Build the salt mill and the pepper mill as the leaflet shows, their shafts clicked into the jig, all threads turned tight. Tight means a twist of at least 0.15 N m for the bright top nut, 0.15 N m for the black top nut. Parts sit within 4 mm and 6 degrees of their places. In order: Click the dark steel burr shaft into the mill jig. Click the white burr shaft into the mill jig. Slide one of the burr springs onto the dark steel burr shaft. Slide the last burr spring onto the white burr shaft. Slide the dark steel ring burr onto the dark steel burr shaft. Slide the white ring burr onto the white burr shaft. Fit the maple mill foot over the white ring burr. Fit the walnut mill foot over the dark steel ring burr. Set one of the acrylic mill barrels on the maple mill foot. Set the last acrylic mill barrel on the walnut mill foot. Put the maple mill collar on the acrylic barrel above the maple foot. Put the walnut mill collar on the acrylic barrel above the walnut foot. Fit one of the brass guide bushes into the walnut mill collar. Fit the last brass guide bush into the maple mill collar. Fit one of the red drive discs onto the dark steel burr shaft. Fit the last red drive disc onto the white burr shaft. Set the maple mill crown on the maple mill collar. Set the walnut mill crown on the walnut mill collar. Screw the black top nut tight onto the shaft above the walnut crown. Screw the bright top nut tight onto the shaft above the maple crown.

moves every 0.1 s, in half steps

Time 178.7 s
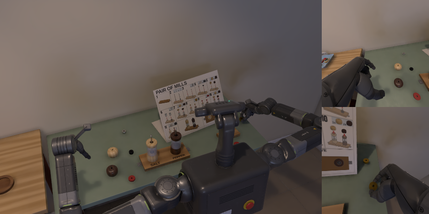C539 R616784570461592501502500600012t515526624i515561626m507544568r490541560l479541554e681727483 L417728455531592524562499422048t515496624i515411625m507456574r490460566l478461560e434728361

R473440483m500500497r500501497l500500498
R452430471
R434426460m500500497r499501498l500501498
R422426451
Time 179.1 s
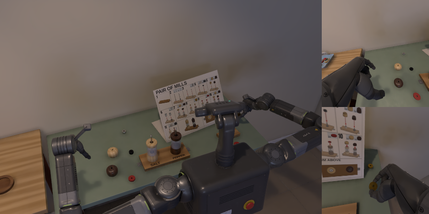C539 R609772565461592501502500600012t515526624i515561626m507544565r490541557l479541552e681726482 L417728455531592524562499422048t515496624i515411625m507456574r490460566l478461560e434728361

R416430448
R412434447m500501499r500501499
R412436445
R410440445
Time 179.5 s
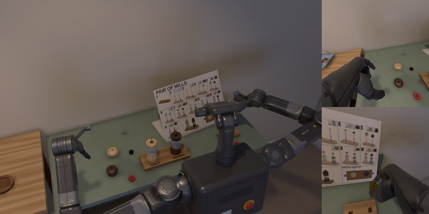C539 R593760555461592501502500600012t515526624i515561626m507544563r490542556l478541551e678721487 L417728455531592524562499422048t515496624i515411625m507456574r490460566l478461560e434728361

R409442443
R409446443
R407448442e442436550
R407452442
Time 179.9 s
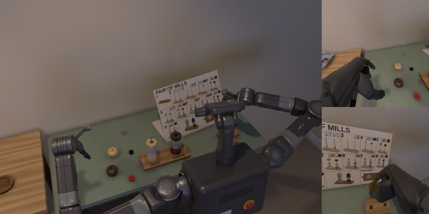C539 R575749544461592501502500600012t515526624i515561626m507545563r490542556l478541551e670712496 L417728455531592524562499422048t515496624i515411625m507456574r490460566l478461560e434728361

R405454440
R403456440
R403458440e409426540
R403462440e401424533
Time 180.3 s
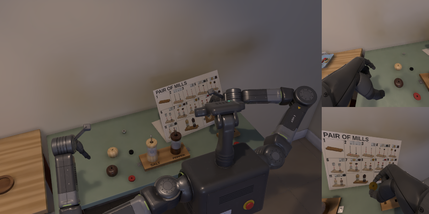C539 R557741533461592501502500600012t515526624i515561626m507545563r490542556l478541551e655699505 L417728455531592524562499422048t515496624i515411625m507456574r490460566l478461560e434728361

R405464440
R402468437
R402472437 L502498500
R402476437e381442505
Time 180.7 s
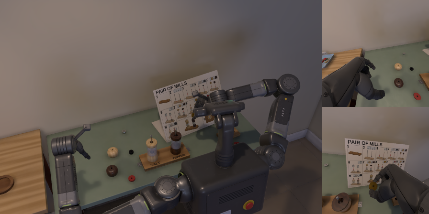C539 R538735521461592501502500600012t515526624i515561626m507545563r490542556l478541551e634686510 L416728455531592524562499422048t515496624i515411625m507456574r490460566l478461560e434728362

R405484442e385450497
R408492445
R427506454
R451518469
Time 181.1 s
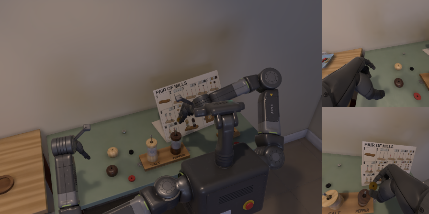C539 R520734510461592501502500600012t515526624i515561626m507545563r490542556l478541551e613678509 L416728455531592524562499422048t515496624i515411625m507456574r490460566l478461560e434728361

R476524485
R492520497
R500512500
R502506500
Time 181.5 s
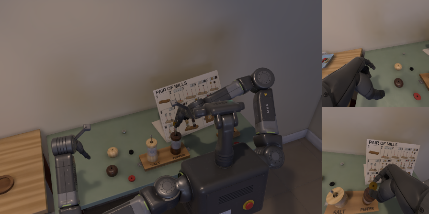C539 R517738508461592501502500600012t515526624i515561626m507545563r490542556l478541551e608679510 L417728455531592524562499422048t515496624i515411625m507456574r490460566l478461560e434728361

hold
hold
hold
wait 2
Rt503516496r500501499
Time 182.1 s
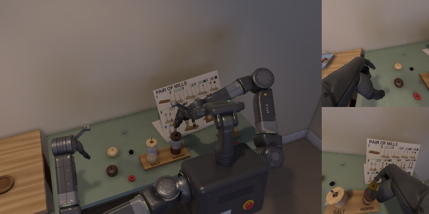C539 R517738508461592501502500600012t515526624i515561626m507545563r490542556l478541551e608679510 L416728455531592524562499422048t515496624i515411625m507456574r490460566l478461560e434728361

R506498501
hold
hold
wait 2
R502498498
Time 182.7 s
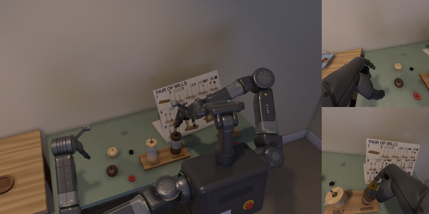C539 R517738508461592501502500600012t516526624i515561626m507545563r490543556l478541551e608679510 L416728455531592524562499422048t515496624i515411625m507456574r490460566l478461560e434728361

R505500497
R505504497
R504508499
R504512501
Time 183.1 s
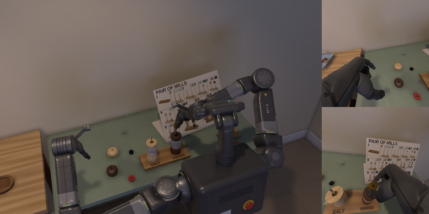C539 R517739508461592501502500600012t516526624i515561626m507545563r490543556l478541551e608679510 L416728455531592524562499422048t515496624i515411625m507456574r490460566l478461560e434728361

R502512500
R502512500
R502510498
R502510498t501516496
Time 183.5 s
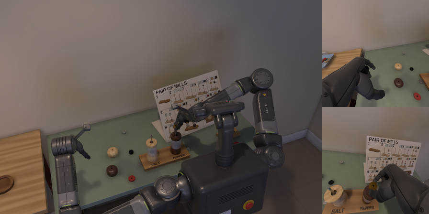C539 R517742508461592501502500600012t516526624i515561626m507545563r490543556l478541551e608680511 L416728455531592524562499422048t515496624i515411625m507456574r490460566l478461560e434728361

R502510500
R502512500
R504512501
R504512499
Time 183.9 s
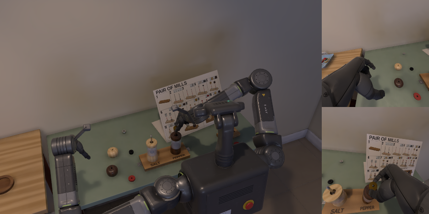C539 R517744508461592501502500600012t515526624i515561626m507545563r490543556l478541551e607681512 L416728455531592524562499422048t515496624i515411625m507456574r490460566l478461560e434728361

R504510499
R504510499
R504510499
R504512499e492500499
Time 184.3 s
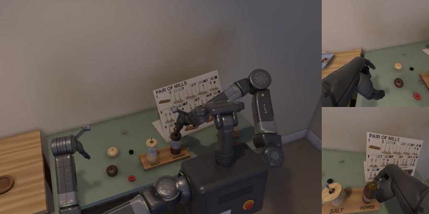C539 R518746507461592501502500600012t516526624i515561626m507545563r490543556l478541551e606682512 L416728455531592524562499422048t515496624i515411625m507456574r490460566l478461560e434728361

R504512499e492500499
R504510499e492500499
R504510499t499516496
R504496499
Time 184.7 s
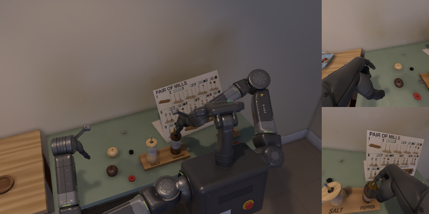C539 R518749507461592501502500600012t516526624i515561626m507545563r490543556l478541551e606682512 L416728455531592524562499422048t515496624i515411625m507456574r490460566l478461560e434728361

hold
hold
R504494499
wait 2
R504496499
R504498499
R504500499
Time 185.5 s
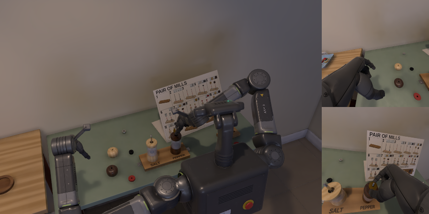C539 R518748507461592501502500600012t515526624i515562626m507545563r490543556l478541551e606682512 L416728455531592524562499422048t515496624i515411625m507456574r490460566l478461560e434728361

R504504499
R504508499
R504510499
R504512499
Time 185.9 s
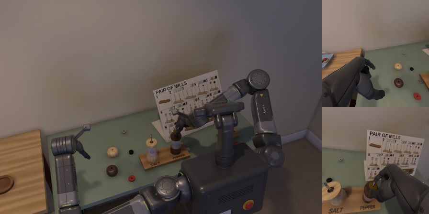C539 R518749507461592501502500600012t515526624i515562626m507545563r490543556l478541551e605683513 L416728455531592524562499422048t515496624i515411625m507456574r490460566l478461560e434728361

R505512497
R505512497
R504510499
R504510499
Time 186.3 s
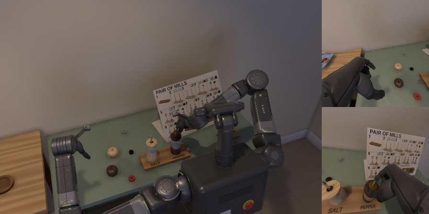C539 R518752507461592501502500600012t515526624i515562626m507545563r490543556l478541551e605684513 L416728455531592524562499422048t515496624i515411625m507456574r490460566l478461560e434728361

R504508499
hold
R504502499
hold
hold
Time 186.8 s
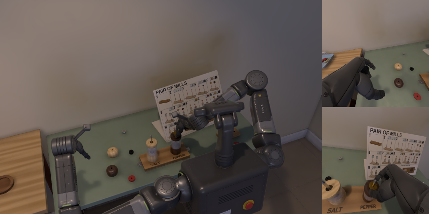C539 R518753507461592501502500600012t515526624i515562626m507545563r490543556l478541551e604685514 L416728455531592524562499422048t515496624i515411625m507456574r490460566l478461560e434728361

hold
R505500497500504500500t499509498i502490497
R505500497500506500500t500501500i500498500
Rt500499500i500501500
R504496499t500498500i500501500
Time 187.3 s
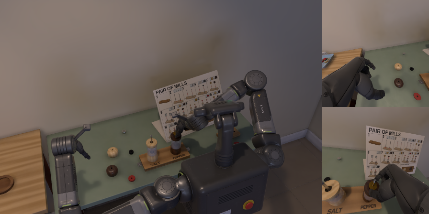C539 R518753507461592502504500600014t516525625i515564627m507545563r490543556l478541551e603684513 L416728455531592524562499422048t515496624i515411625m507456574r490460566l478461560e434728361

R506490499t500498500i500501499
R510480500t500497500i500502500
R518466501500498500500t500494500i500509499m500499503r500498502l500499502
R526452505t500489500i500514500m500500504r500499504l500499503
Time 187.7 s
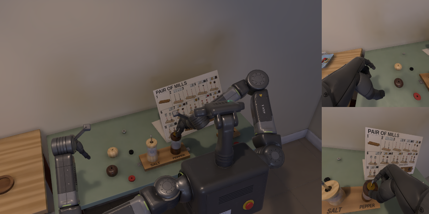C539 R519750507461592502504500600019t515522625i515567626m507544563r490543556l478541551e606683513 L416728455531592524562499422048t515496624i515411625m507456574r490460566l478461560e434728361

R540448517500498500500t500487500i500515499m500500506r500497505l501497504
R551450532t500492500m499500506r500499506l501499505
R568460553500502500500t500498500m499500506l500500503
R582468566500504500500i500501500m500499505r500500504l500500503e605518491
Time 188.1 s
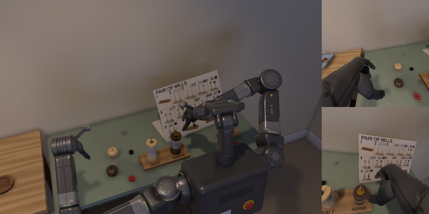C539 R528741512461592501504500600037t515511625i515581625m506544571r490540563l479539557e620682512 L416728455531592524562499422048t515496624i515411625m507456574r490460566l478461560e434728361

R590476573500506500500e610524486
R595480572500506500500m500500502r500500502l500500502e609532481
R597484571500506500500e606542479
R597490569500506500500r500500501l500500501e598548475
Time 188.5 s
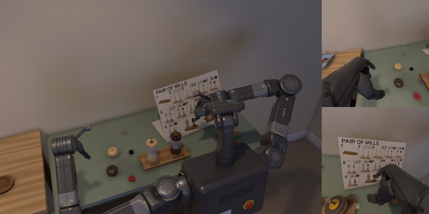C539 R545737526461592503507500600035t515512625i515581625m506544574r490540565l478539559e641689508 L417728455531592524562499422048t515496624i515411625m507456574r490460566l478461560e434728361

R597496571500508500500e593550472
R597502571500508500500e583550468
R595510572
R593518572500506498500
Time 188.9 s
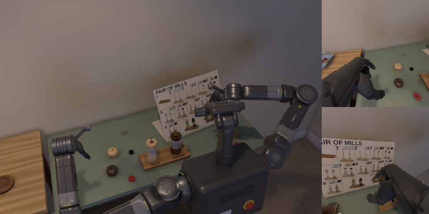C539 R563737539461592504511500599035t515512625i515581625m506544574r490540566l478539559e658699503 L417728455531592524562499422048t515496624i515411625m507456574r490460566l478461560e434728361

R590528575500506498500
R586534577500506500500
R577542579500506500500
R573548580502506500500e528536481
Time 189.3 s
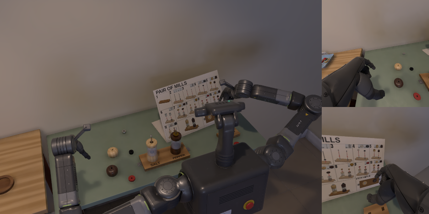C539 R579743554461592505515501599035t515512625i515581625m506544574r490540566l478539559e668709498 L417728455531592524562499422048t515496624i515411625m507456574r490460566l478461560e434728361

R568556582502506500500
R564558583502506500500
R558562582
R552566581500504500500
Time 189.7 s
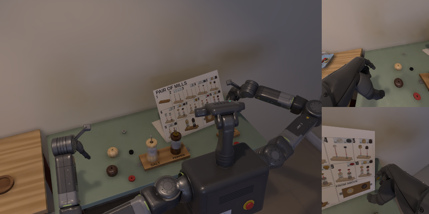C539 R592755570462592507518500598035t515512625i515581625m506544574r490540566l478539559e671715496 L417728455531592524562499422048t515496624i515411625m507456574r490460566l478461560e434728362

R548570582500504500500
R544572583500504500500
R538572580502504500500
R533568573502504500500e474502530
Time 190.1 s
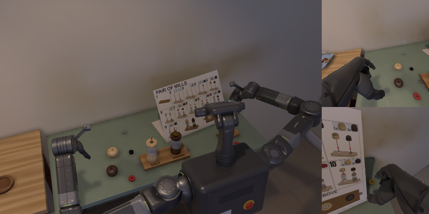C539 R600768585462592507520501598035t515512625i515581625m506544574r490540566l478539559e668718500 L417728455531592524562499422048t515496624i515411625m507456574r490460566l478461560e434728362

R524552555e475502524
R516530537
R507514518500502500500
R503504507
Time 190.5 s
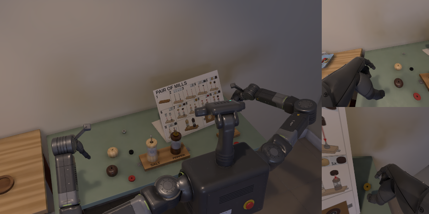C539 R604776594462592508521500598035t515512625i515581625m506544574r490540566l478539559e665718503 L417728455531592524562499422048t515496624i515411625m507456574r490460566l478461560e434727361

hold
hold
R500498500
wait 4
R498498498
hold
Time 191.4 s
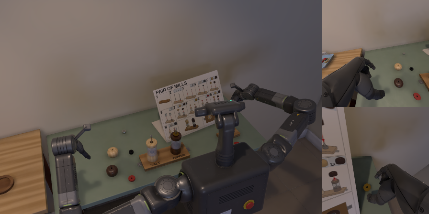C539 R604776594462592508522500598035t515512625i515581625m506544574r490540566l478539559e664718504 L417728455531592524562499422048t515496624i515411625m507456574r490460566l478461560e434727361

hold
hold
R496512501t500502500i500497500
R489526502t500505500i500495500
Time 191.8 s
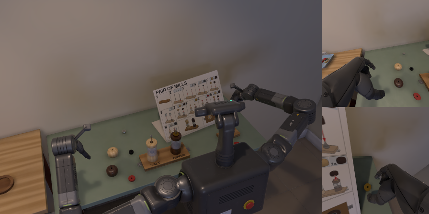C539 R603777594462592508522500598034t516513625i515580625m506544574r490540566l478539559e664718504 L417728455531592524562499422048t515496624i515411625m507456574r490460566l478461560e434727361

R481540505i500495500
R479544504t500505500i500495500
R483540505t500504500i500495500
R489528502t500504500i500495500
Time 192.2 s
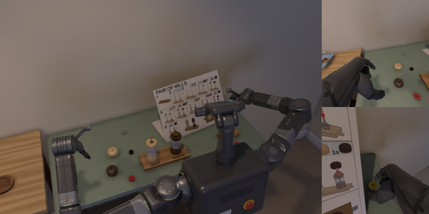C539 R599785595462592508522500598025t516519625i515574625m506544574r490540566l478539559e661720507 L417728455531592524562499422048t515496624i515411625m507456574r490460566l478461560e434728361

R494512501t500504500i500495500
R498504500t499505500i499495500
Rt499505500i499495500
Rt500505500i500495500
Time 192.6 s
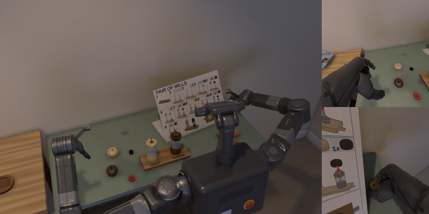C539 R599787595462592508522500598017t515524625i515568626m506544574r490540566l478539559e660721508 L417728455531592524562499422048t515496624i515411625m507456574r490460566l478461560e434727361

Rt500505500i500494500
Rt500505500i501494500
Rt500501500i500498500
Rt500506498i501494498m500500499
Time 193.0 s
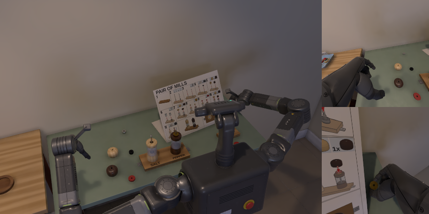C539 R599786595462592508522500598014t515526625i515565626m506544574r490540566l478539559e660721508 L417728455531592524562499422048t515496624i515411625m507456574r490460566l478461560e434727361

Rt501512496i502489496m500500497r500500497l501500497
Rt501516495i502485495
Rt501515496i502487496m500500497
R500494498i502487496m500500497r500500497l501501497
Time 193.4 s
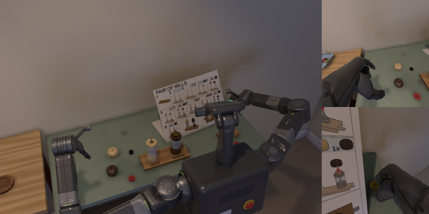C539 R599787595462592508522500598011t515528624i515564625m506544571r490540563l479539557e660721508 L417728455531592524562499422048t515496624i515411625m507456574r490460566l478461560e434727361

R500486498m500500497
R503468496m500500497r500500497
R504448491m500500497r500500497l500500498
R508428477502502500500
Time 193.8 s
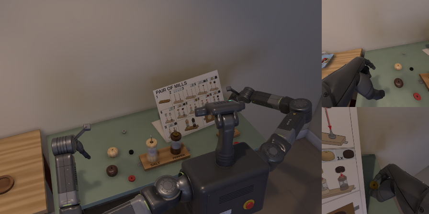C539 R599780594462592508522500598011t515528624i516564625m506544567r491540559l479540554e661720507 L417728455531592524562499422048t515496624i515411625m507456574r490460566l478461560e434728361

R513412460500506500500m500500497r499501497l500500498
R514406444500508500500e540480459 Le500500502
R508400432500508500500m500500497l500501499e538484456
R495408426500506500500e531488463
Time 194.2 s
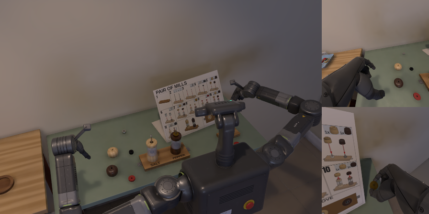C539 R601763583462592511527499596011t515528624i516564625m506544564r490541557l479541552e668716499 L417728455531592524562499422048t515496624i515411625m507456574r490460566l478461560e434728361

R482410419e524486468
R466418417498502500500m500501499r500501499l500501499e514484480
R453428414498502500500e501480492
R441436414498502500500e491472502
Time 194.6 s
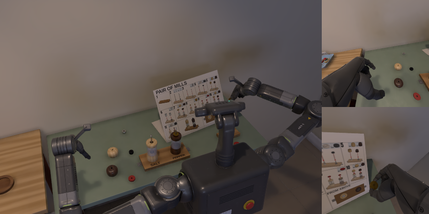C539 R595748568463592512529500596012t515528624i516564625m506545563r490542556l478542551e672714495 L417728455531592524562499422048t515496624i515411625m507456574r490460566l478461560e434728361

R430442414t502514496r500502499
R424450417
R417460418
R413464421
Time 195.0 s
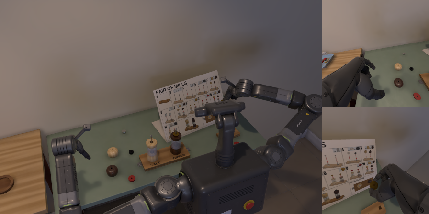C539 R580739552463592512529500596012t516528624i516564625m506545563r490543556l478542551e667707498 L417728455531592524562499422048t515496624i515411625m507456574r490460566l478461560e434728361

R408468422500498500500e442438530
R406472424500496500500e431434530
R405478428e422432528
R405480430e411436529
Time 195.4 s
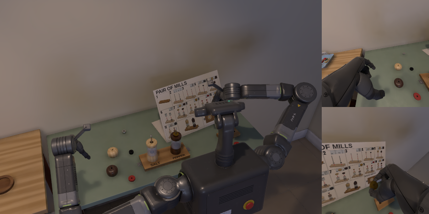C539 R562734537463592511528499596012t516528624i516564625m506545563r490543556l478542551e654695504 L417728455531592524562499422048t515496624i515411625m507456574r490460566l478461560e434728362

R403486431498496502500e404440525
R400486433e397440520
R400488435500496500500e390444514
R398492435500496500500e382450509
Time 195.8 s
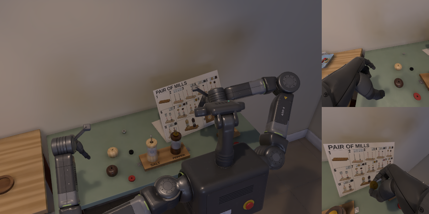C539 R543732524463592511526499597012t516528624i516564625m506545563r490543556l478542551e635683508 L416728455531592524562499422048t515496624i515411625m507456574r490460566l478461560e434728361

R400494437e382458503
R397494441500496502500e381464497
R395496440e378470490
R395500442e377478484
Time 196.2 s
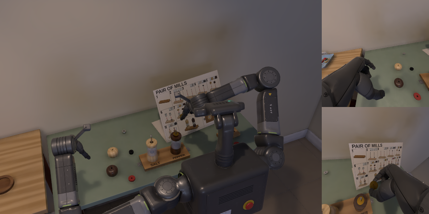C539 R523732513462592510524500597012t516528624i516564625m506545563r490543556l478542551e612676507 L416728455531592524562499422048t515496624i515411625m507456574r490460566l478461560e434728362

R395500442500498500500e378484478
R394502444500496500500e381490472
R392504446e382496466
R394506448e386508467
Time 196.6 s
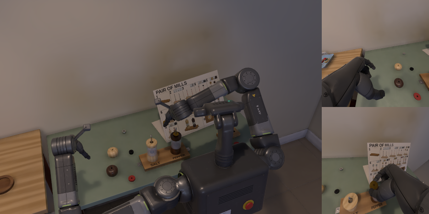C539 R502732502463592509522500597012t516528624i516564625m506545563r490543556l478542551e589673502 L416728455531592524562499422048t515496624i515411625m507456574r490460566l478461560e434728362

R399508453e390530478
R419514463e410542490
R445522476500498502500e433550502
R472524489e460540507
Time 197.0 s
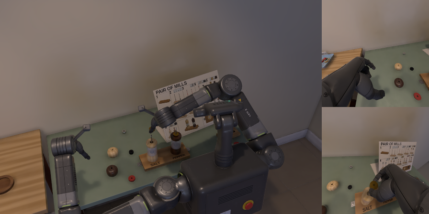C539 R487736495463592509522500598012t516528624i516564625m506545563r490543556l478542551e572680499 L416728455531592524562499422048t515496624i515411625m507456574r490460566l478461560e434728362

R491518496e478528508
R500510500e489510502
hold
R502502498
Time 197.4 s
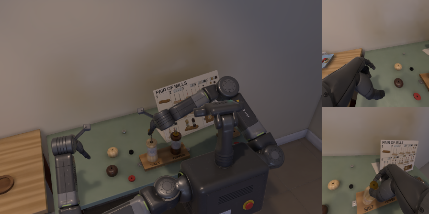C539 R486738495462592509522500598012t516528624i516564625m506545563r490543556l478542551e569683501 L417728455531592524562499422048t515496624i515411625m507456574r490460566l478461560e434728362

hold
hold
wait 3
R504498501
R506496501
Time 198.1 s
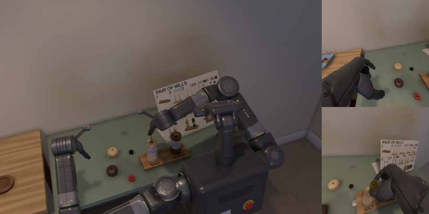C539 R487738495462592509522500598012t516528624i516564625m506545563r490543556l478542551e569683501 L416728455531592524562499422048t515496624i515411625m507456574r490460566l478461560e434728362

hold
hold
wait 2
R502502498
R503504496
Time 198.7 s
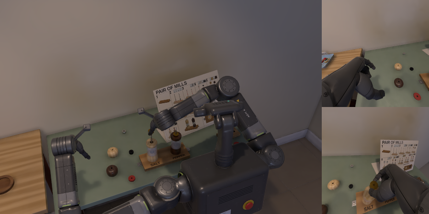C539 R487738495462592509522500598012t516528624i516564625m506545563r490543556l478542551e570683501 L416728455531592524562499422048t515496624i515411625m507456574r490460566l478461560e434728362

R503508496
R502510498
R502510500
R502510500
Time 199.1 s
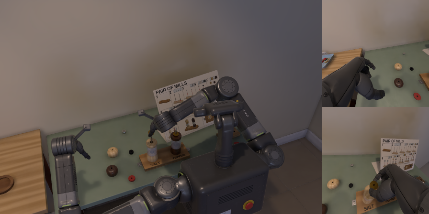C539 R487740495462592509522500598012t516528624i516564625m506545563r490543556l478542551e569684501 L416728455531592524562499422048t515496624i515411625m507456574r490460566l478461560e434728362

R502510500
R502512500
R504510501e495512505
R504510499e492520509
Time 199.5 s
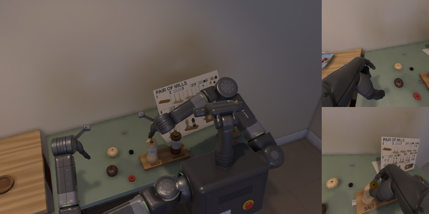C539 R487743495462592509521500598012t516528624i516564625m506545563r490543556l478542551e569685502 L416728455531592524562499422048t515496624i515411625m507456574r490460566l478461560e434728362

R504510499e492524511
R502510500e490522508
R502510500e493518507
R504510499
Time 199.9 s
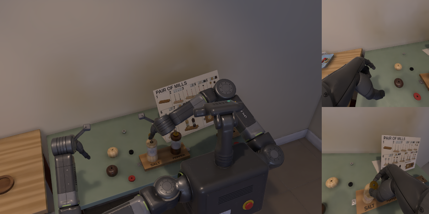C539 R487745495462592508522500598012t516528624i516564625m506545563r490543556l478542551e568689504 L416728455531592524562499422048t515496624i515411625m507456574r490460566l478461560e434728362

R504512499
R504512501
R504512501
R506510499
